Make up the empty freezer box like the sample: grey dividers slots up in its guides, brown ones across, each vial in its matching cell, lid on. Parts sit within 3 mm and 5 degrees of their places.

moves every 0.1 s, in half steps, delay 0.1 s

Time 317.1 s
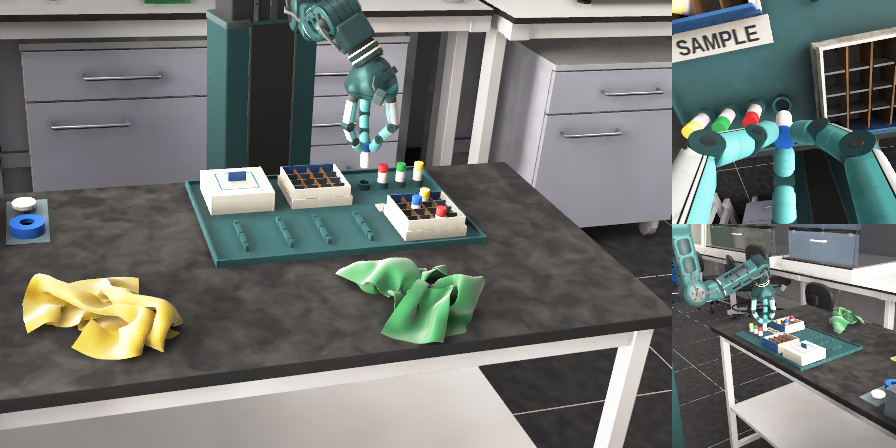C527 R518654646500600500408500540012t500486652i512507652m487508652e490614715

R413492475
R406500473
R411502476
R435508481
R461516490
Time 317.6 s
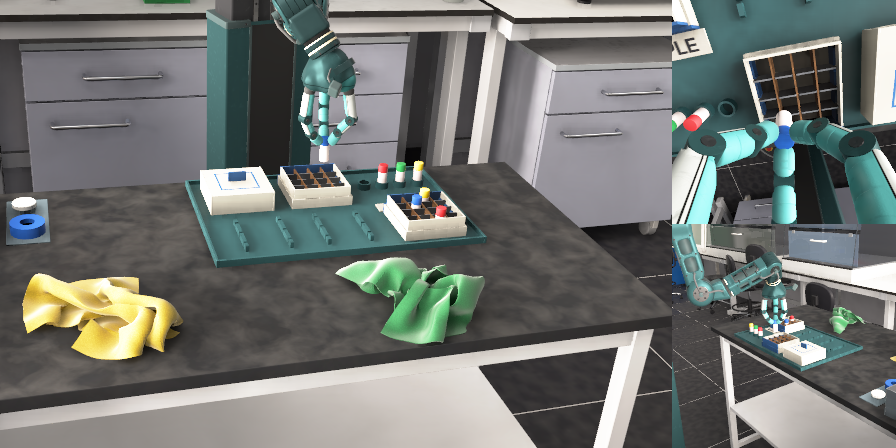C527 R498652641501600500408501539012t500486652i512507652m487508652e487614711

R483514495
hold
hold
hold
R500506500
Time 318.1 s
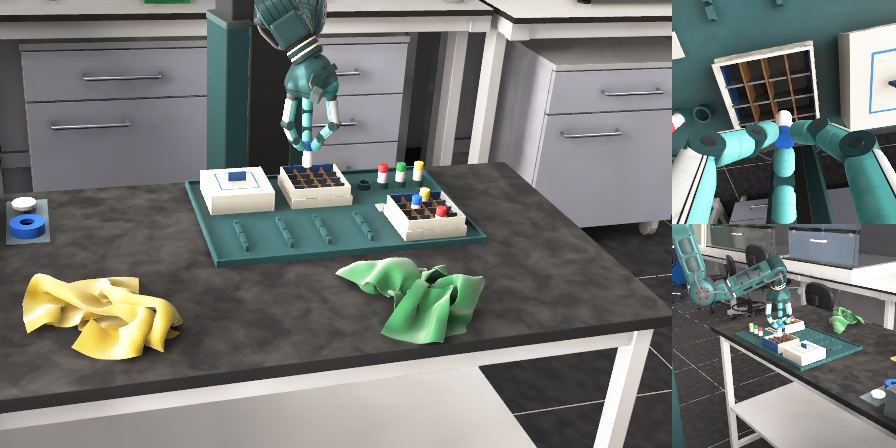C527 R493655639500600500408500539012t500486652i512507652m487508652e486613709

R500514500
R500528500
R500538500
R500542500
R500540500
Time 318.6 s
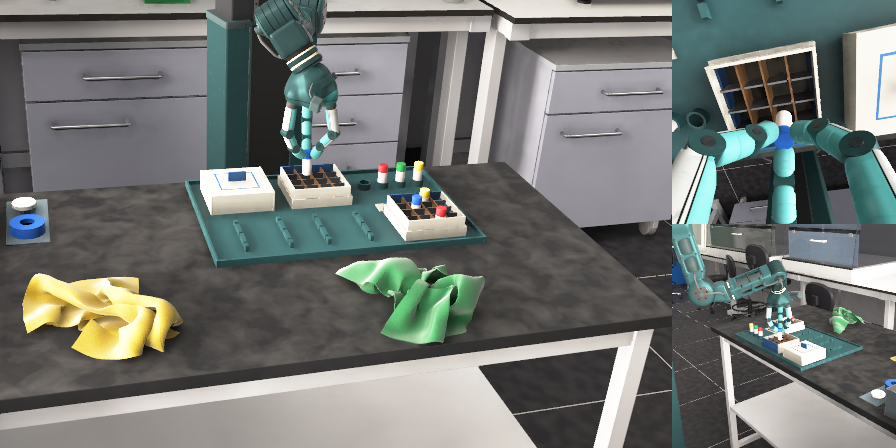C527 R493661639500600500408500539012t500486652i512507652m487508652e486614711

R500532500
R500524502
hold
hold
hold
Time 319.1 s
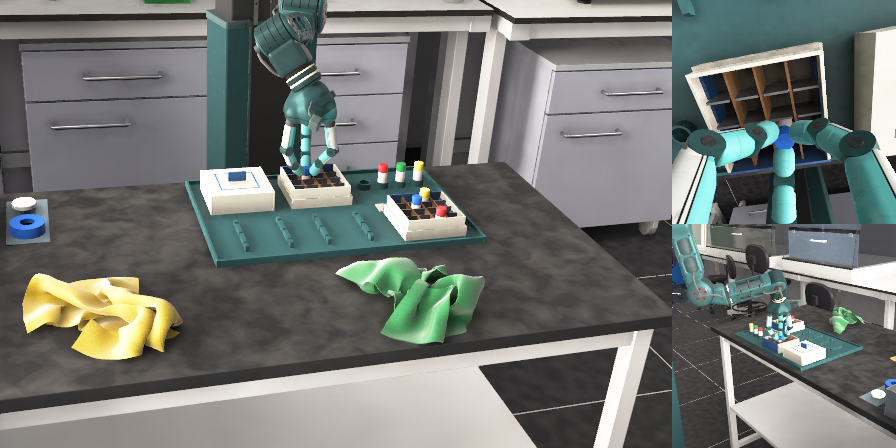C527 R493667639500600500408500539012t500486652i512507652m487507652e486614711

hold
Rt500504498i495497497m505497497
Rt500501500i499500500m501500500
Rt500499500i501500500m499500500
Rt500498500i501501500m499501500
Rt500498500i502501500m498501500
Rt500498500i502501500m498501500
Rt500498500
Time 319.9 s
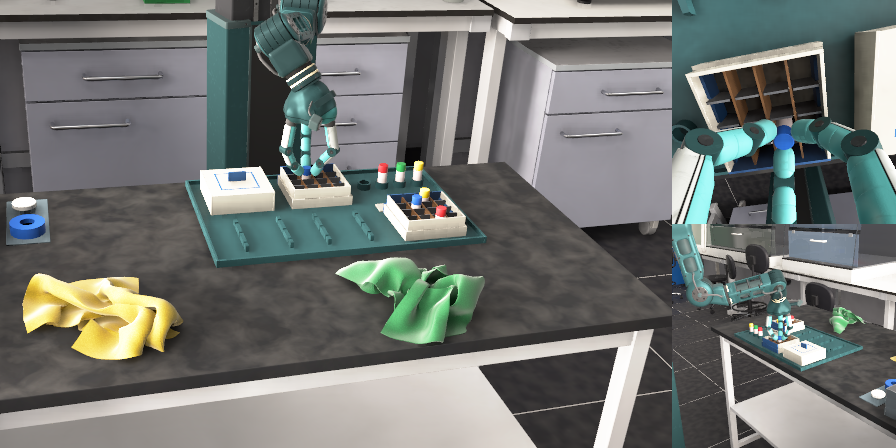C527 R493667640500600500408500539017t500483652i514508652m485509652e486614711

R500500498i502501500
Rt500498500
hold
Rm499500500
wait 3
R500488500
R500466500
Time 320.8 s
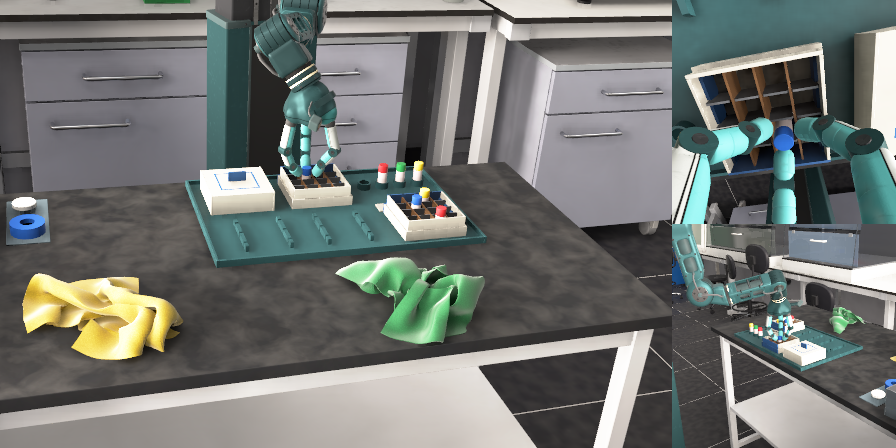C527 R493667639500600500408500539022t500480652i517510652m483510652e486614711

R513454503t500499500i501501500m499501500
R533454510
R559468518
R583484524
R596496527
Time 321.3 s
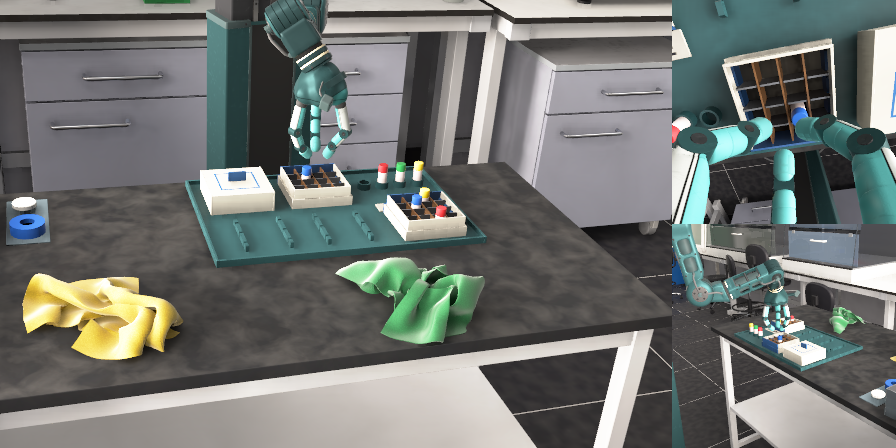C527 R501657642500600500408500539024t500479652i518510652m482510652e488614714

R598500529
R596504527
R591508526
R572516522
R542528514
